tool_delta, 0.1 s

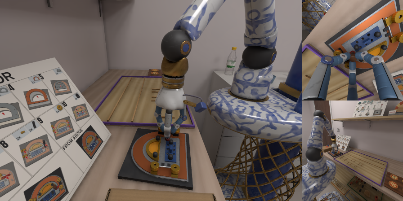R 56 292 406, -2 100 1, -95 -2 -30, 14, tips 0 -15 146, 14 8 146, -13 7 146. Base. Camera 348, 0 42 91, 100 -1 0

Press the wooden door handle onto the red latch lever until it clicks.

R500500502500500500486t500507496i490494494m510495495 B500500500
